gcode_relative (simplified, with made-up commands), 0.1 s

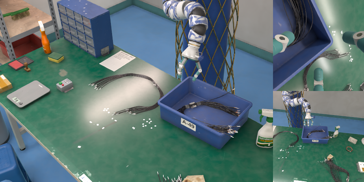R 512 -387 264, 34 -41 -85, -43 -87 25, 85, tips 0 -51 147, 44 25 146, -43 25 147. Camera 1927 -921 1364, -77 15 -62, 24 97 -6

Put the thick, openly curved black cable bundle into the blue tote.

G91 G1 X-5.8 Y-1.9 Z-1.9 A0.1 B0.6 C-0.3 S84.3
